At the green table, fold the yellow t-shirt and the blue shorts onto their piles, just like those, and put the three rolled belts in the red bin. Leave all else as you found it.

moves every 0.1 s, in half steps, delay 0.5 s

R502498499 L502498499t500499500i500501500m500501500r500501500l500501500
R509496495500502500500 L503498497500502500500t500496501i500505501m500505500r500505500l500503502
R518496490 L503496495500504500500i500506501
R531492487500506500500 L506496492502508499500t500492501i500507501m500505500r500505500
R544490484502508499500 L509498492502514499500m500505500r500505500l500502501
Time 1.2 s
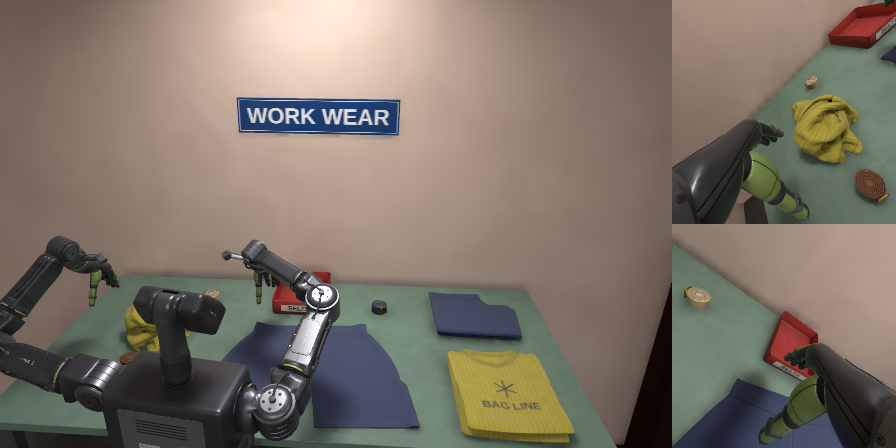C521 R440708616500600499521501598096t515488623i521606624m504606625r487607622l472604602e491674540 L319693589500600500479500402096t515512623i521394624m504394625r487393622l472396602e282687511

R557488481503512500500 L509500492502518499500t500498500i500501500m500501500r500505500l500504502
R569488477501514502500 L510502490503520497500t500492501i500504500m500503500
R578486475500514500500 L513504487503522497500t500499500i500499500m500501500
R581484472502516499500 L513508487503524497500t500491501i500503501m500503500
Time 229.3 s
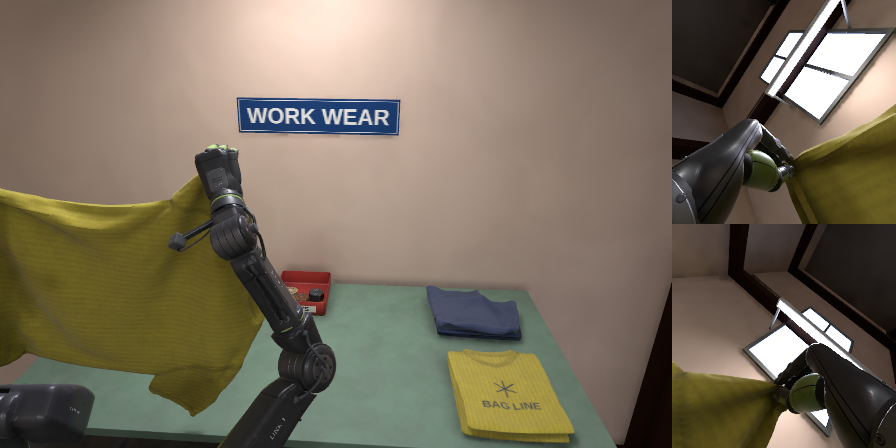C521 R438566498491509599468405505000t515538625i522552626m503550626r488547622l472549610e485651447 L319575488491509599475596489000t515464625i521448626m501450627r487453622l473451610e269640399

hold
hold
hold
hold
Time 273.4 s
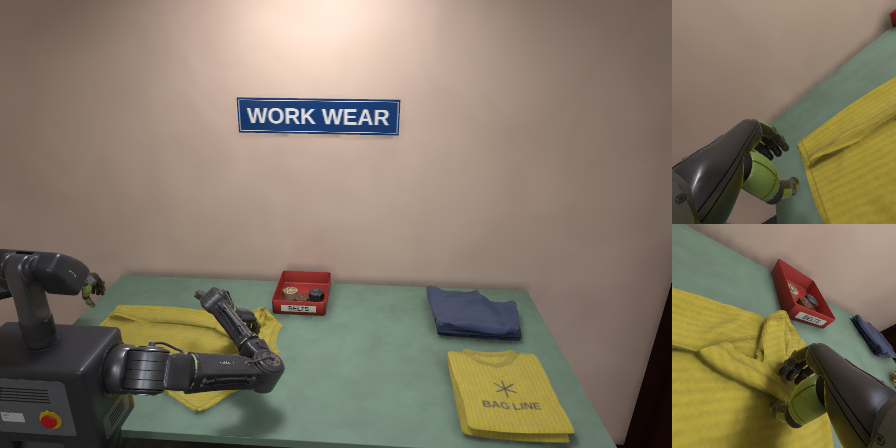C521 R421742599500600500564500577037t515522624i521574625m504573625r488573621l472574609e451714521 L295718620504596526487526404040t515481624i521425625m504425626r487425621l473423609e225677542

Rt500504500i500496500m500495500r500496500l500495500
Rt500504500i500496500m500495500r500496500l500495500
Rt500504500i500496500m500495500r500496500l500495500
Rt500504500i500496500m500495500r500496500l500495500
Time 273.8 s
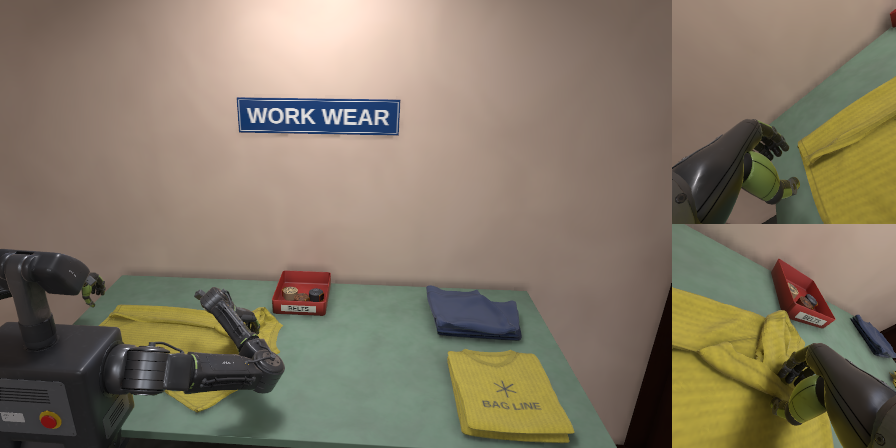C521 R421742599500600500564500577028t515526624i521569625m504567625r488568621l472568609e451714521 L295718620504596526487526404040t515481624i521425625m504425626r487425621l473423609e225677542

Rt500504500i500496500m500495500r500496500l500495500
Rt500504500i500496500m500495500r500496500l500495500
Rt500505500i500496500m500495500r500496500l500495500
Rt500505500i500496500m500495500r500496500l500495500
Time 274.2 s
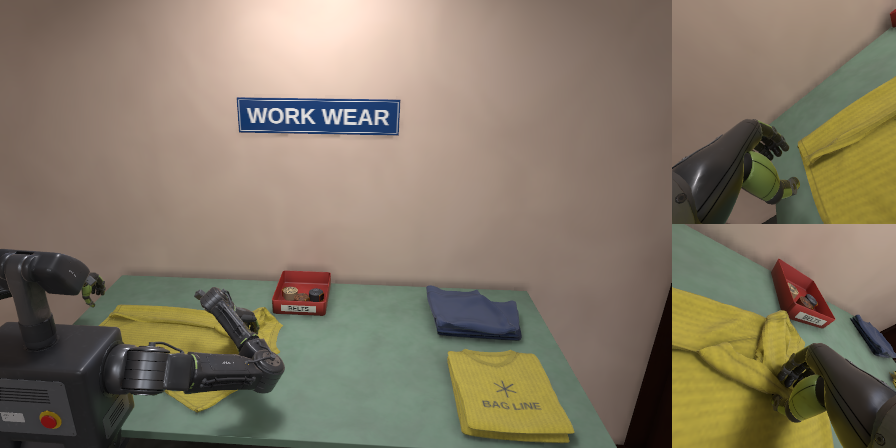C521 R421742599500600500564500577018t515530624i521564625m504561625r488563621l472561609e451714521 L295718620504596526487526404040t515481624i521425625m504425626r487425621l473423609e225677542

Rt500505500i500495500m500495500r500495500l500495500
Rt500505500i500495500m500495500r500495500l500495500
Rt500506500i500495500m500494500r500495500
Rt500507500i500494500r500495500
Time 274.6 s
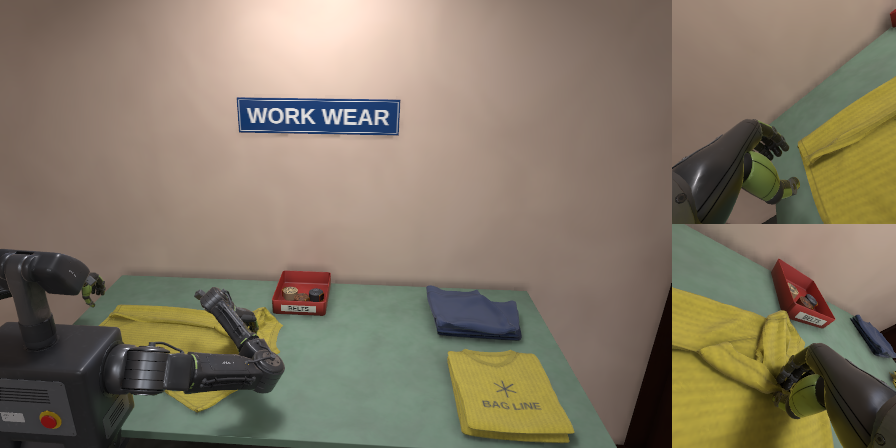C521 R421742599500600500564500577009t515534624i521560625m504556625r488559621l472556609e451714521 L295718620504596526487526404040t515481624i521425625m504425626r487425621l473423609e225677542

Rt500508499i500494499r500495500
Rt500504498i500492498r500496500
Rt501512496m501495497
Rt502524491i499488495m501492496
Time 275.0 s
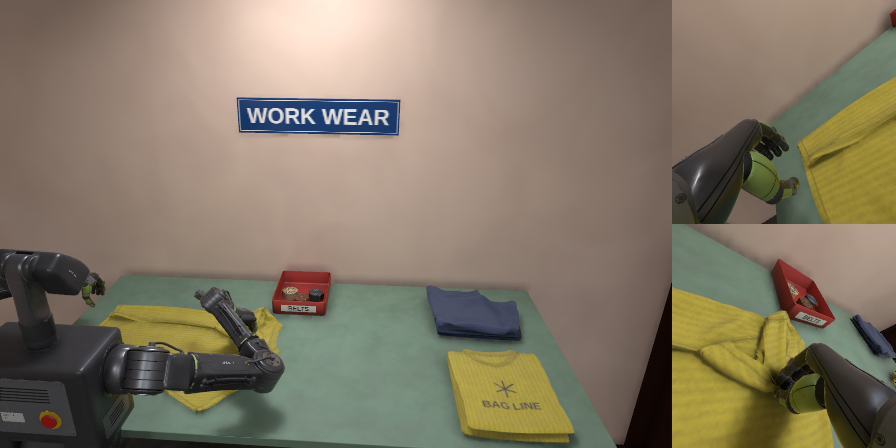C521 R421742599500600500564500577000t515538625i521555626m504551626r488553621l472549609e451714521 L295718620504596526487526404040t515481624i521425625m504425626r487425621l473423609e225677542

Rt504535484i498483492m501489494
Rt504537482i498482491
hold
Rt504535483
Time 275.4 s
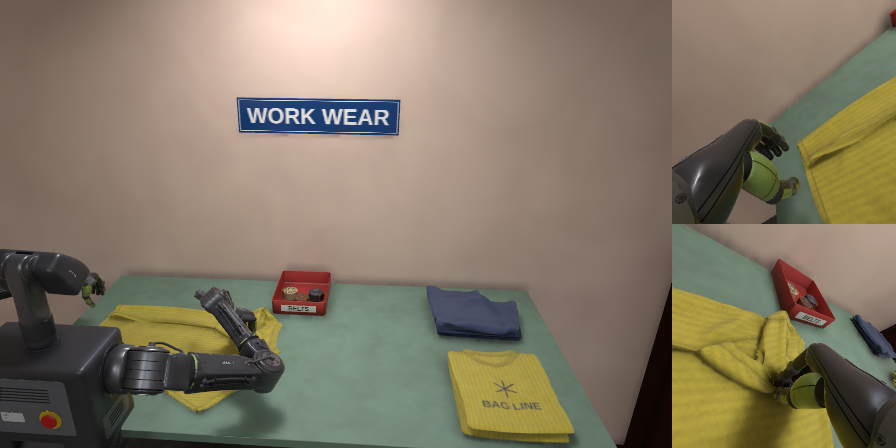C521 R421742599500600500564500577000t515538626i521552626m504549627r487547622l472549609e451714521 L295718620504596526487526404040t515481624i521425625m504425626r487425621l473423609e225677542

hold
hold
Ri500480491
hold
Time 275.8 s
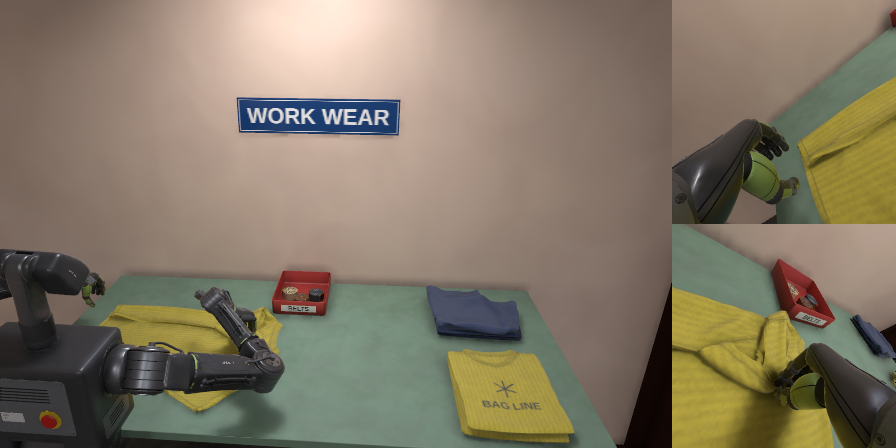C521 R421742599500600500564500577000t514541625i520554626m502548626r488547622l472549609e451714521 L295718620504596526487526404040t515481624i521425625m504425626r487425621l473423609e225677542

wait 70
R500496497
R498488494503500500500
R498480491504500499500
R497476484506500501500
R496478480507500499500
R492486475507500499500
R491492474510500500500
R490498472510500500500
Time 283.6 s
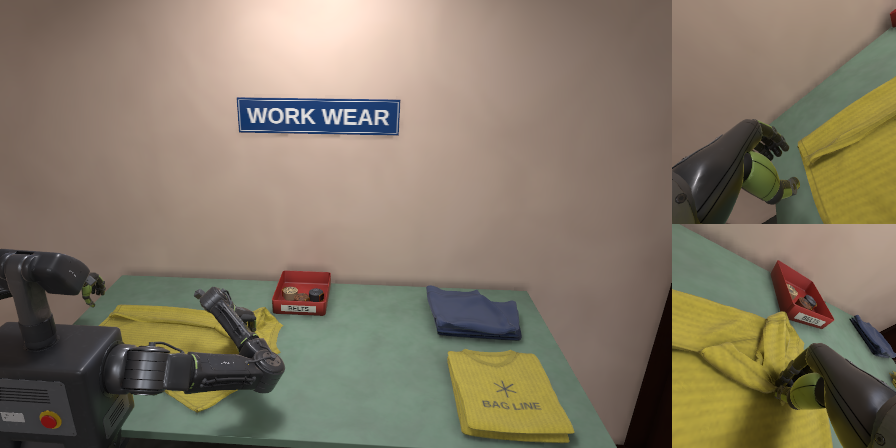C521 R421740598501600502564498577000t514541625i520554626m502548626r488547622l472549609e451714520 L295718620504596526487526404040t515481624i521425625m504425626r487425621l473423609e225677542

R490500469509500498500
R491498471507500499500
R491498476506500501500
R493498485
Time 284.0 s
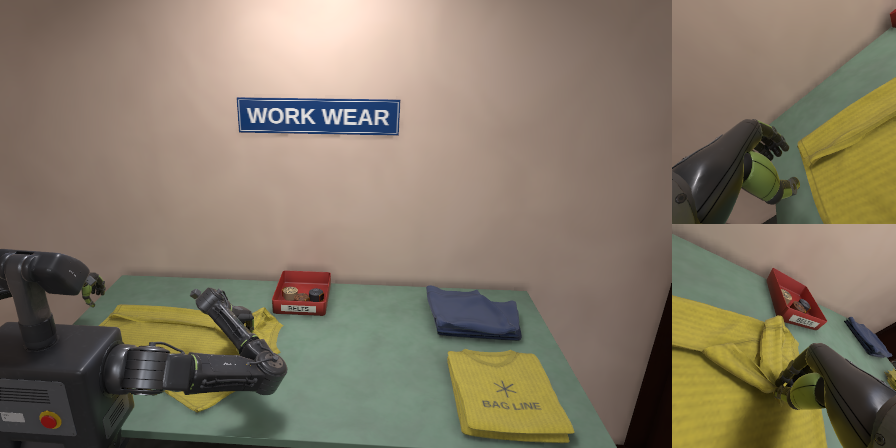C521 R420737594501600508564493577000t514541625i520554626m502548626r488547622l472549609e454714517 L295718620504596526487526404040t515481624i521425625m504425626r487425621l473423609e225677542

hold
hold
R502498499
hold
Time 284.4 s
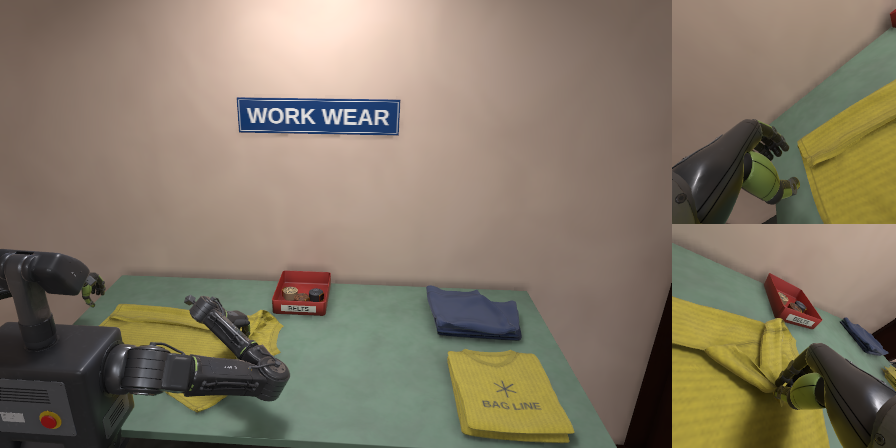C521 R418737589502599513564489576000t514541625i520554626m502548626r488547622l472549609e455714514 L295718620504596526487526404040t515481624i521425625m504425626r487425621l473423609e225677542

hold
hold
hold
hold
hold
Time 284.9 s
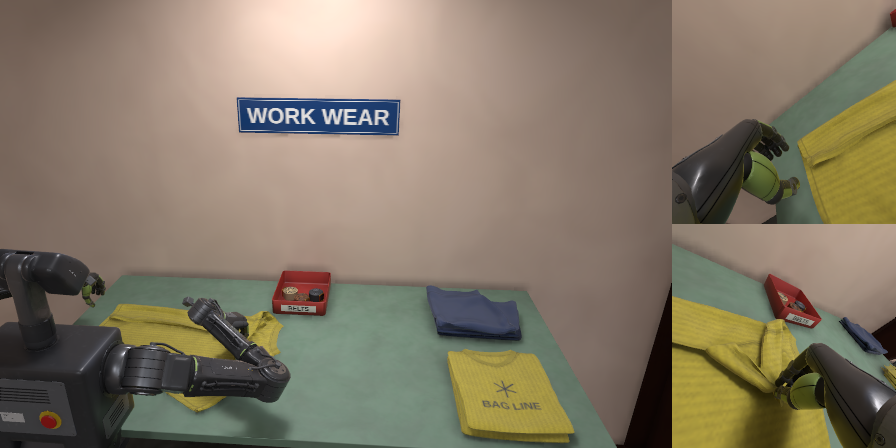C521 R418737588501599514564489576000t514541625i520554626m502548626r488547622l472549609e456715513 L295718620504596526487526404040t515481624i521425625m504425626r487425621l473423609e225677542

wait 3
R498504501502500499500
R499510506504500499500
R501512507506500498500
R499512506504500499500
R498506501503500500500
hold
R500498500
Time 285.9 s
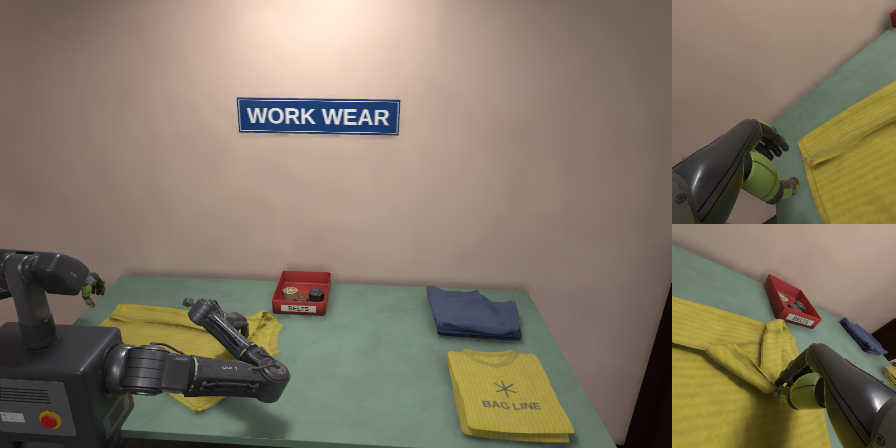C521 R417738588502599514564488576000t514541625i520554626m502548626r488547622l472549609e455715513 L295718620504596526487526404040t515481624i521425625m504425626r487425621l473423609e225677542

hold
R499498498
hold
hold
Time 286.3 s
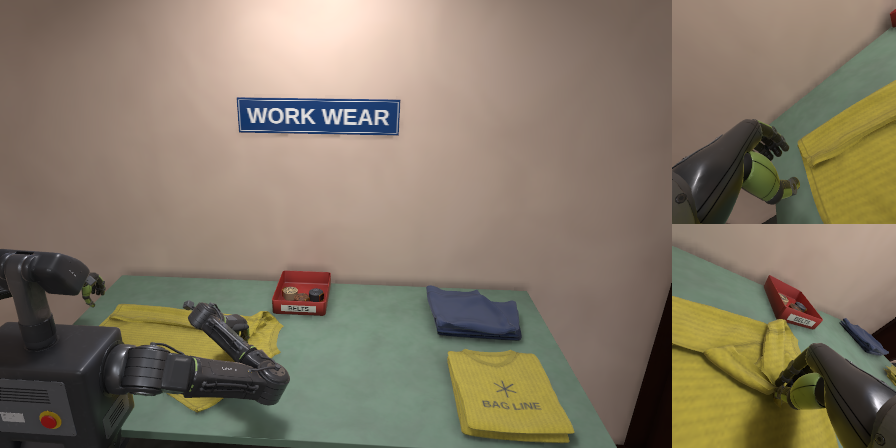C521 R418740590502599517564485576000t514541625i519554626m502548626r488547622l472549609e455716512 L295718620504596526487526404040t515481624i521425625m504425626r487425621l473423609e225677542

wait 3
Rt504529486i500484493m503493495r500503501l499503500
Rt502508495i501499498m502506499r499512501l498512501
Rt501486499i502514499m500518499r499520502l498522501
Rt501479500i501517500m501521500r500520500l500520500
Rt500475500i501519499m501518499r501512499
Rt500487500i500510500m501510500r501507498l501508499
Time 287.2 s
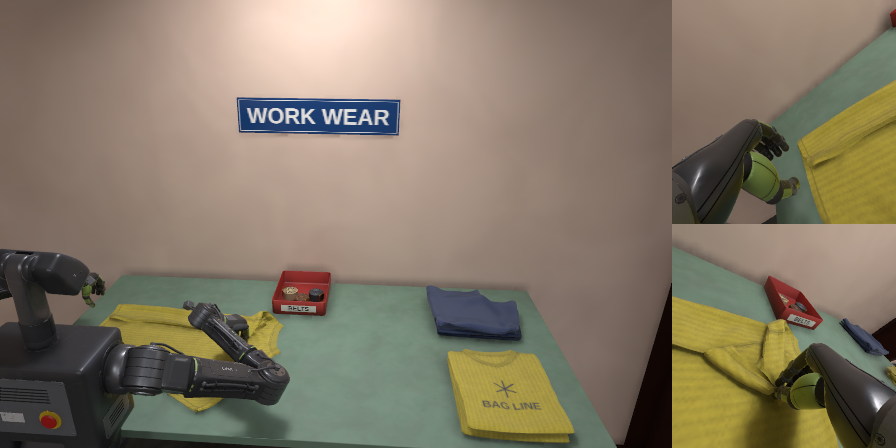C521 R417740590502599517564485576000t514541625i519554626m502549626r488547622l472549609e455716512 L295718620504596526487526404040t515481624i521425625m504425626r487425621l473423609e225677542

Rt500496500i500503500r500505499l502505499
hold
Rt500501500l501501500
Rt500501500
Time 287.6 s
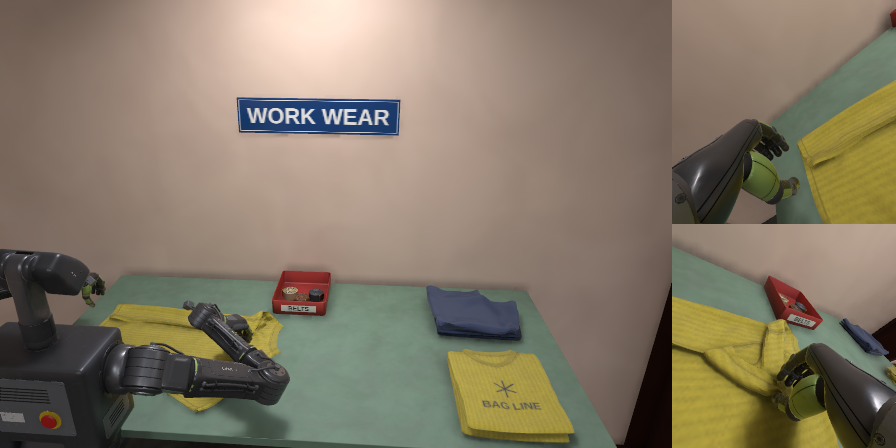C521 R417740590502599517564485576032t515524624i521571626m504570626r487569622l471571610e455716512 L295718620504596526487526404040t515481624i521425625m504425626r487425621l473423609e225677542

hold
R500496497 Lt500498500m500502500r500501500l500501500
R500494497 L499498498t500496500i500504500m500504500r500504500l500504500
R499492496 L497500500497500500500
R498492494 L497502503496498501500t500498500i500500501m500501500
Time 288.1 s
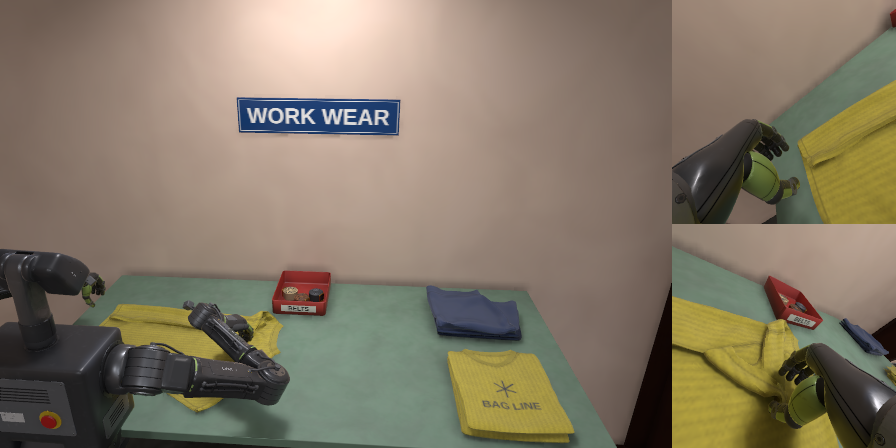C521 R417740590502598517564485576039t515520624i521574626m504574625r487574621l473576609e455716512 L295718620504596526487526404040t515481624i521425625m504425626r487425621l473423609e225677542

R499490493 L497504503493498501500t500492498i500503499m500502499
R498486491500496500500 L497506503493498501500t500499500i500501500m500501500
R497482490499492498500 L497506503493498501500t500501500i500502500
R497480490499490498500 L498506504493498501500
R497482490496488498500 L498506504493498501500
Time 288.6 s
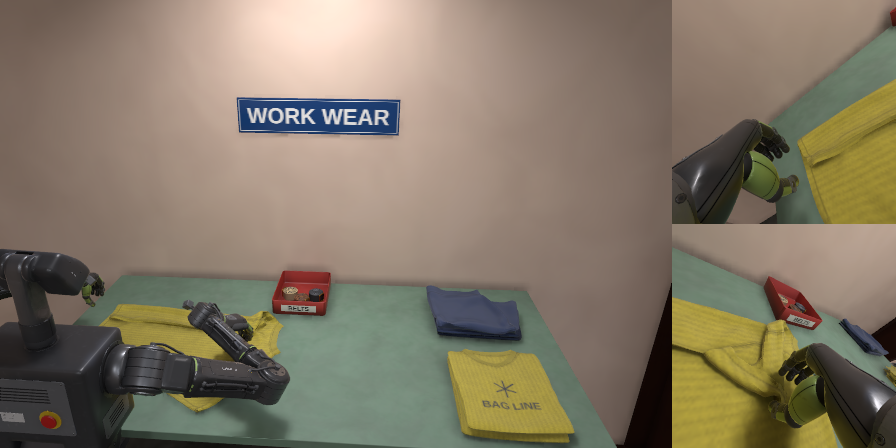C521 R417739589502598517563485576039t515520624i521574626m504574625r487574621l473576609e455716512 L294718621503597524488525404033t515477624i521428625m504429626r487429621l473427609e225677542

R495482491496488498500 L498508504493498501500
R495480491496488498500 L498508501493498501500
R496480493496486498500 L497506503
R496482493496486498500 L497504503496500501500
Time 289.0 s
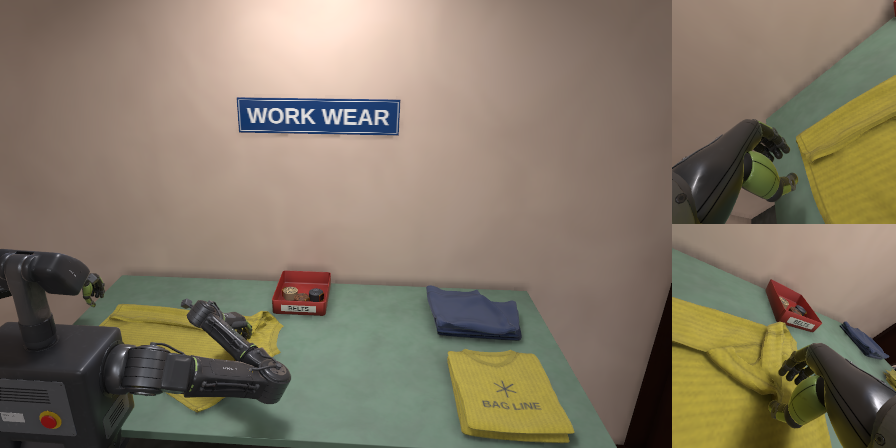C521 R417736588502599517560485578039t515520624i521574626m504574625r487574621l473576609e456715512 L294720621502598519489520403031t515476624i521429625m504430625r487429621l473427609e226677543

R494482492497488500500e508482501 L498506501493500501500
R495484494497488500500 L498506501e508490506
R496484493497488500500 L500504503496498501500e508490506
R496484493496486498500 L498502504496498501500
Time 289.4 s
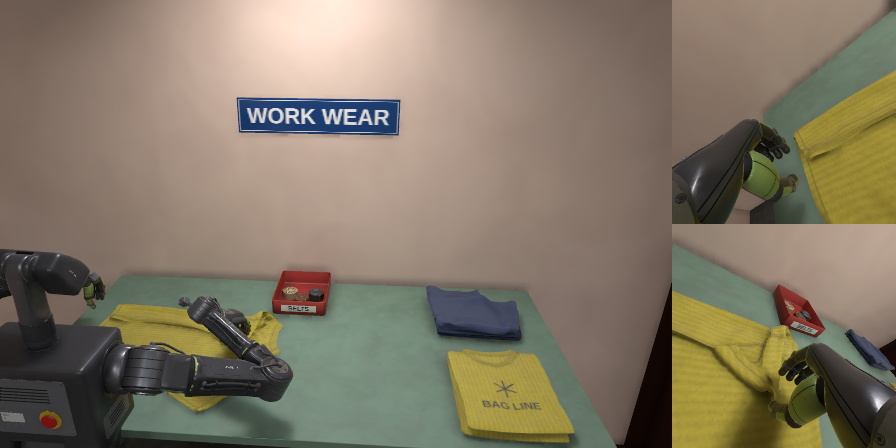C521 R416732586502599513552487585039t515520624i521574626m504574625r487574621l473576609e458712511 L293722622502599514490514402032t515477624i521430626m504430626r487429621l473427609e228677545

R495484494496486498500 L498504501496500501500
R495486494496488501500 L498504501494500499500
R495488494496488501500 L498504501494500499500
R496488495497488500500 L498502501496498501500
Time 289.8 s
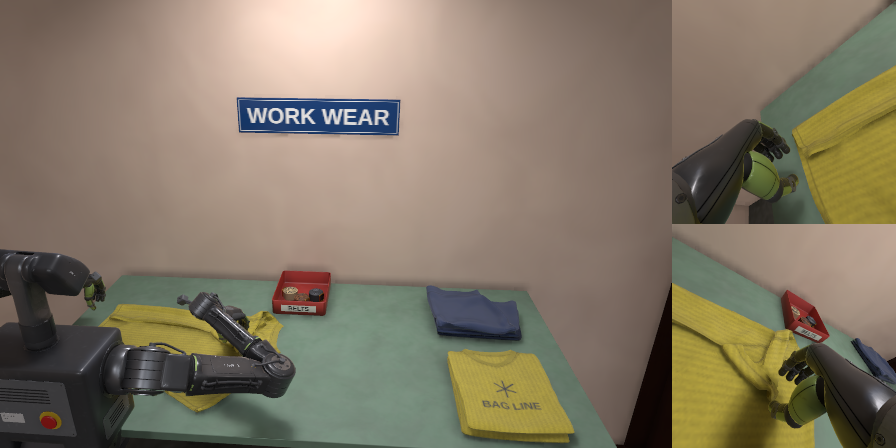C521 R415729585501599511544489589039t515520624i521574626m504574625r487574621l473576609e460709511 L293724623501599510491510401032t515477624i521430626m504430626r487429621l473427609e229676546

R496486495497488500500 L498502501496498501500
R495486494496488498500 L498502501496500501500
R496490495496488498500 L498502501496500501500
R496492495497490500500 L498502501496500501500
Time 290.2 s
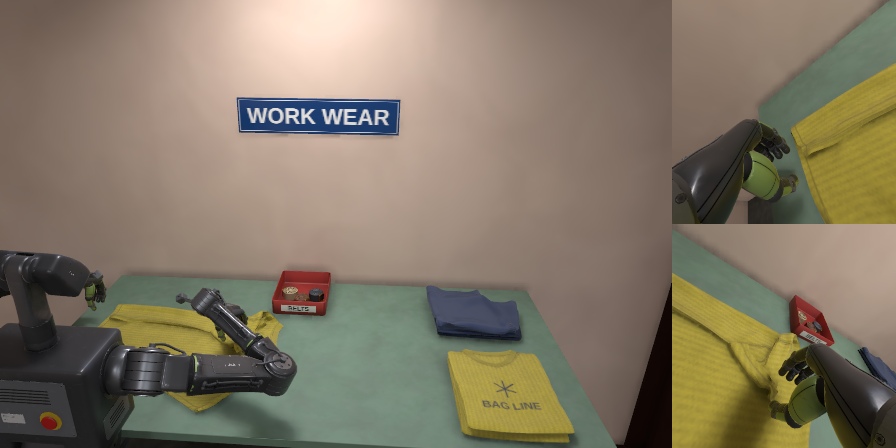C521 R414727584501600508536492593039t515520624i521574626m504574625r487574621l473576609e460708511 L293725624501600506491506401032t515477624i521430626m504430626r487429621l473427609e230676547

R497492497498492501500
R497494497497494500500 L499498498497500500500
L500498497
hold
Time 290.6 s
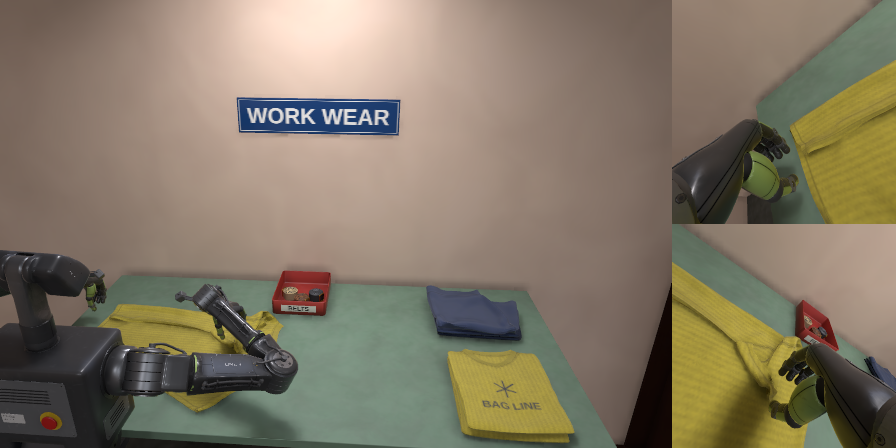C521 R413725583501600505526495596039t515520624i521574626m504574625r487574621l473576609e461706511 L293726624500600502492502400032t515477624i521430626m504430626r487429621l473427609e232676548

hold
R500498497
hold
B496500500
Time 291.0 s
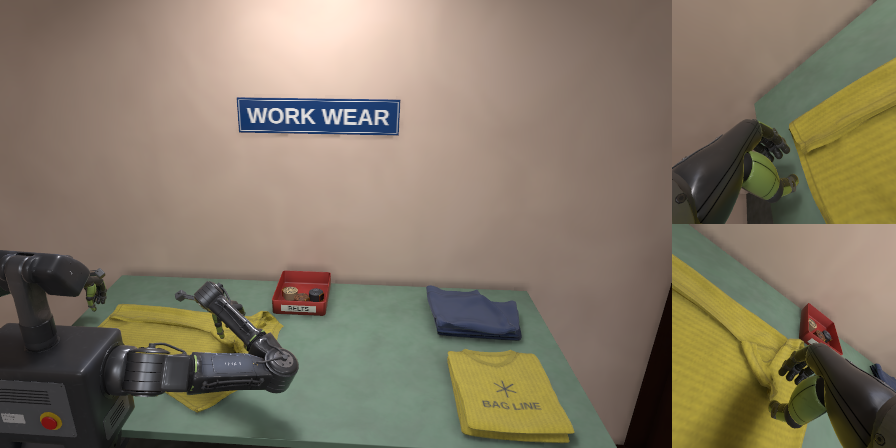C521 R413724583501600504522496598039t515520624i521574626m504574625r487574621l473576609e461705511 L293726624500600500492500400032t515477624i521430626m504430626r487429621l473427609e232676549

B485500500
L499496496 B471501501
B457501501
B447501501
B441501501
B439501501
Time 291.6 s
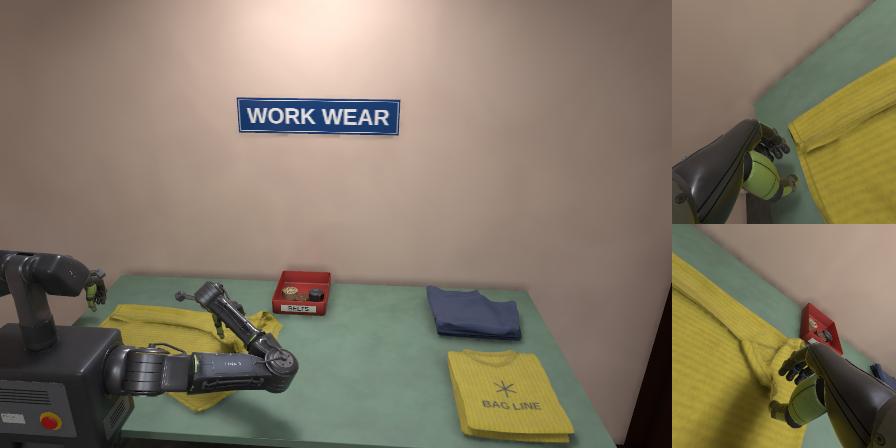C521 R413724581501600503522497598039t515520624i521574626m504574625r487574621l473576609e461705508 L293727623500600500492500400032t515477624i521430626m504430626r487429621l473427609e232676546

B441501501
B447500501
B456500501
B469501500
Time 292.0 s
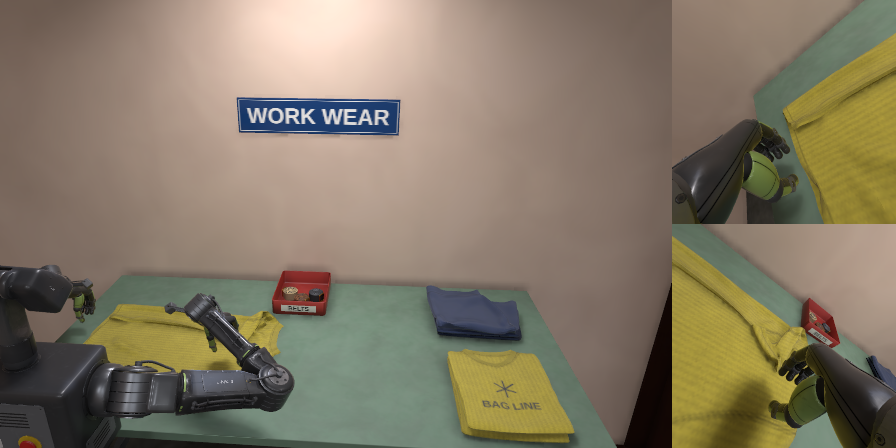C521 R410723558501600504522496598039t515520624i521574626m504574625r487574621l473576609e459705487 L290726600500600501492501400032t515477624i521430626m504430626r487429621l473427609e229676524

B483501500
R499502508500500500500
hold
hold
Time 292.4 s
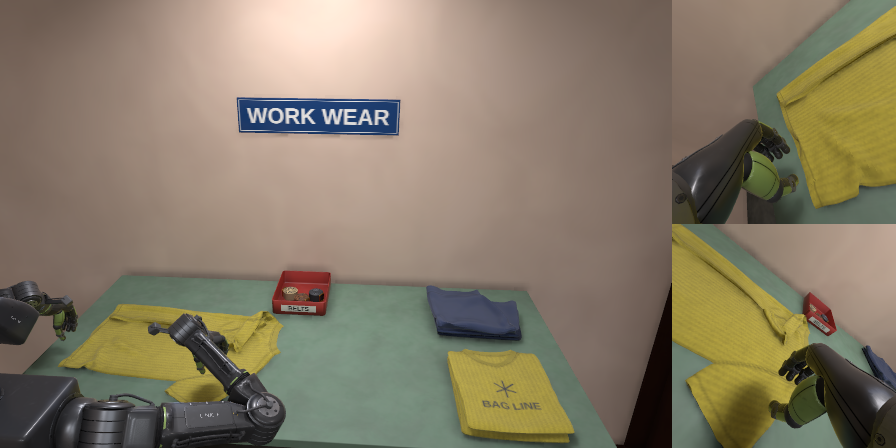C521 R407723536501600504521496598039t515520624i521574626m504574625r487574621l473576609e457705465 L287726577500600501492501400032t515477624i521430626m504430626r487429621l473427609e228676502

hold
hold
hold
hold
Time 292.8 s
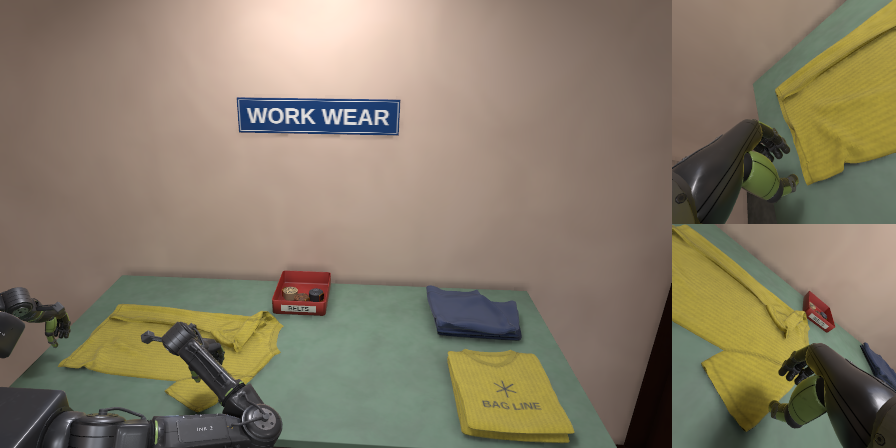C521 R407724533501600504521496598039t515520624i521574626m504574625r487574621l473576609e456705461 L287726574500600500492500400032t515477624i521430626m504430626r487429621l473427609e227676497

hold
hold
hold
R499508493500498500500 L500506497
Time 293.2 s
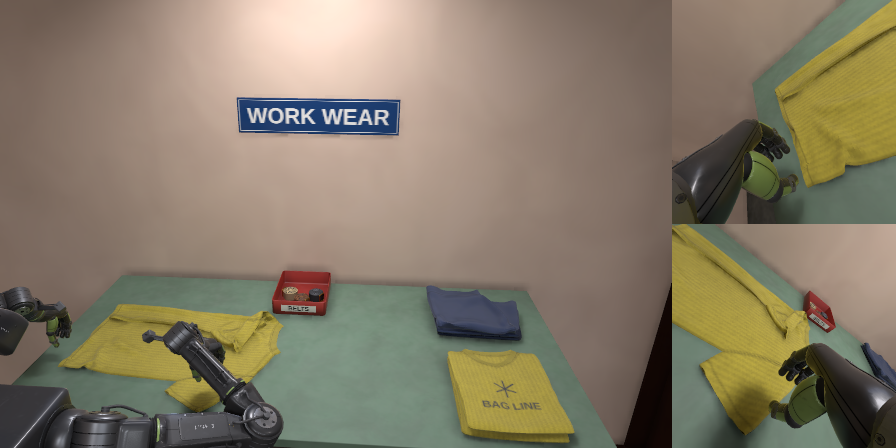C521 R407723532501600504521496598039t515520624i521574626m504574625r487574621l473576609e456705461 L287726573500600500492500400032t515477624i521430626m504430626r487429621l473427609e227676497

R498522488500496500500 L500518497
R499534486497494500500 L503530497
R497540484497492500500 L504534499
R499542483498490501500 L504536499
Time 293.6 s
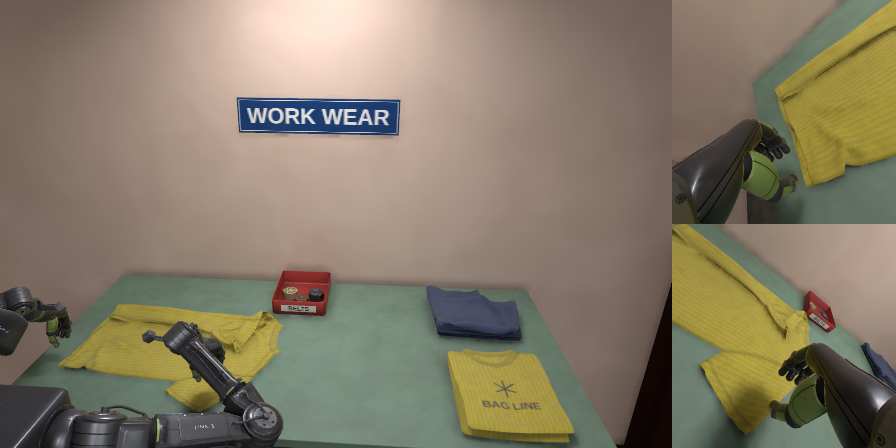C521 R407724533501600504521496598039t515520624i521574626m504574625r487574621l473576609e456705461 L287726574500600500492500400032t515477624i521430626m504430626r487429621l473427609e227676497

R499542483498490501500 L504538499
R498542481497492500500 L504536499
R498542481497492500500 L503536497
R499536486498494501500 L502530499
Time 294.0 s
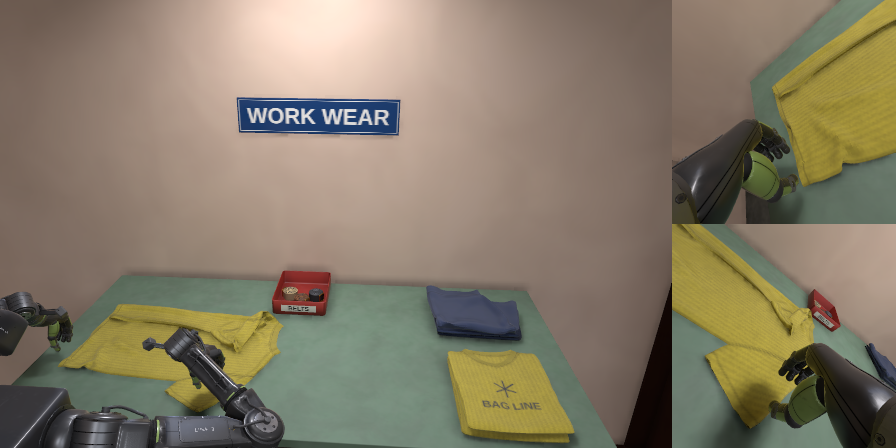C521 R407731530501600503517497599039t515520624i521574626m504574625r487574621l473576609e458706456 L287732574500600500492500400032t515477624i521430626m504430626r487429621l473427609e227679498

R498526488498494501500 L502524499
R499514493 L502512499
hold
hold
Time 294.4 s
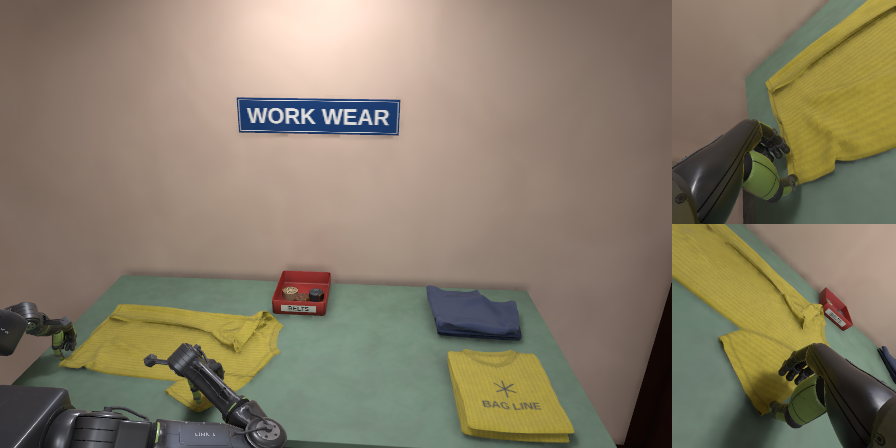C521 R406740526500600501510499599039t515520624i521574626m504574625r487574621l473576609e459707450 L288741573500600500492500400032t515477624i521430626m504430626r487429621l473427609e228683498

hold
R499498498 L499498498
R499502498 L499502498
R499504498 L499504498
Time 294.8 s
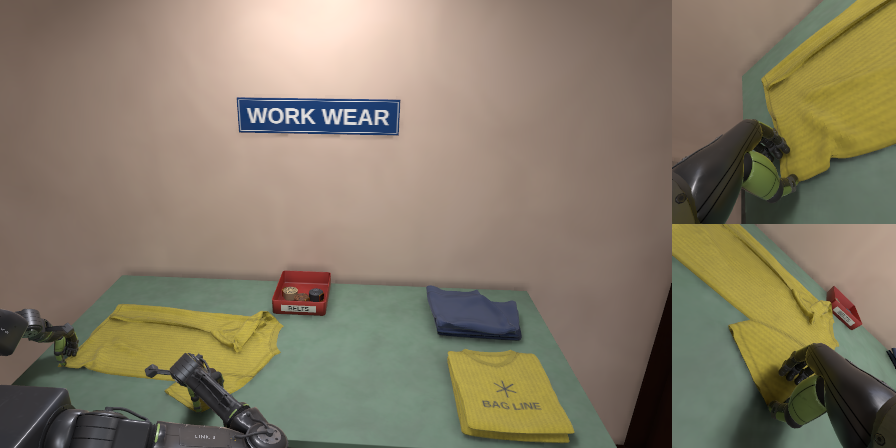C521 R406744525499600500508500600039t515520624i521574626m504574625r487574621l473576609e460707448 L289744573500600500492500400032t515477624i521430626m504430626r487429621l473427609e229684499

R499504498 L499504498
R499504498 L499504498
R499506498 L500504497
R499508498 L502504499
L500506500
R500506497 Lm500499500
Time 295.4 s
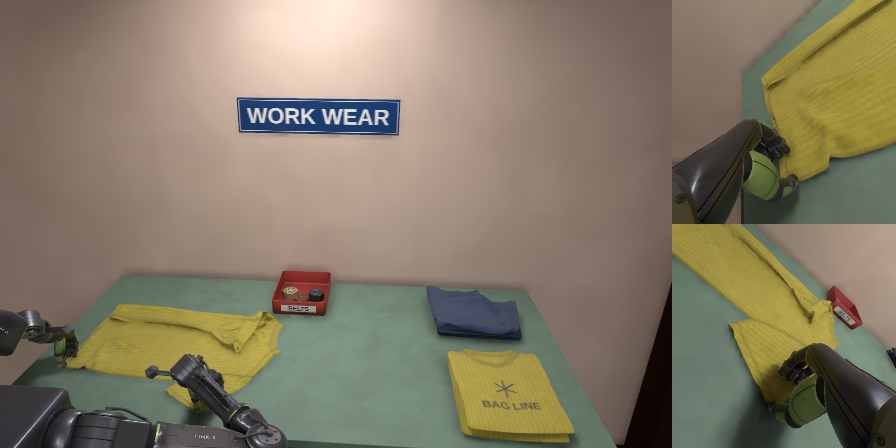C521 R406745525500600500508500600039t515520624i521574626m504574625r487574621l473576609e460708448 L289745573500600500492500400032t515477624i521430626m504430626r487429621l473427609e229685499

L500506497
Rt500505500i500494500m500495500r500495500l500495500 Lt500496500i500505500m500504500r500504500l500505500
hold
Ri500494500m500495500r500495500 Lt500496500i500505500r500504500l500505500
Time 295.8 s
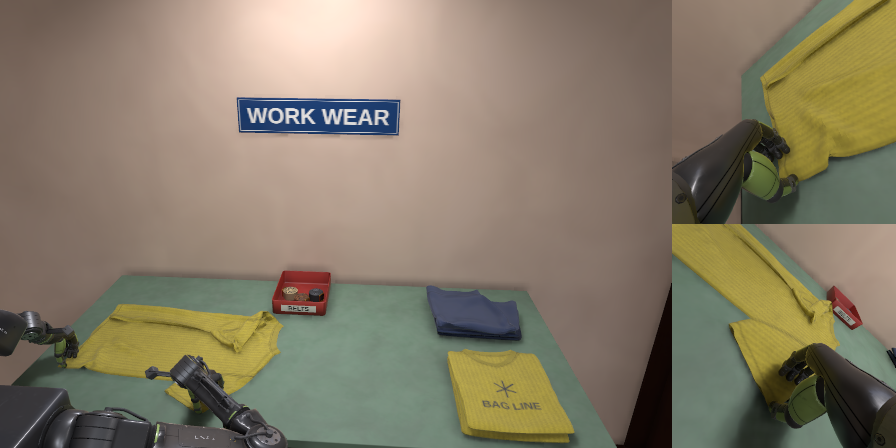C521 R406745525500600500508500600039t515520624i521573626m504573625r487574621l473576609e460708448 L289746574500600501492501400031t515477624i521430625m504431625r487429621l473427609e229685499

Rt500504500i500493500m500495500r500495500l500495500 L499508498t500496500i500505500m500504500r500504500l500505500
Rt500504500i500494500m500495500r500495500l500495500 Li500505500m500504500r500504500l500505500
Rt500504500i500493499m500495500r500495500l500495500 Lt500496500i500505500m500504500r500504500l500505500
R500504497499500498500t500504500i500493499m500495500r500495500l500495500 Lt500496500i500505500m500504500r500504500l500505500
Rt500504500i500494500m500495500r500495500l500495500 Lt500496500i500505500m500504501r500504500l500505500
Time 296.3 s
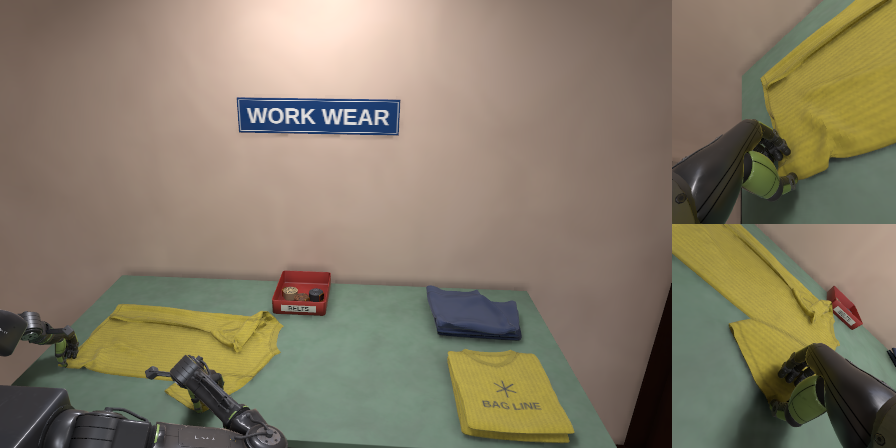C521 R406745525499600500508500600030t515523624i521569626m504569625r487569621l473571609e460708448 L289746574500600501492501400024t515473624i521434625m504434625r487433621l473432609e229685499

R499506498t500504500i500495500m500495500r500495500l500495500 L499506496t500496500i500506500m500504501r500504500l500505500
Rt500505500i500495500m500495500r500495500l500495500 Lt500496500i500506500m500504500r500504500l500505500
Rt500505500i500494500m500495500r500495500l500495500 Lt500496500i500506500m500505500r500504500l500505500
Rt500505500i500494500m500495500r500495500l500495500 L499508496t500496500i500506499m500505500r500504500l500505500
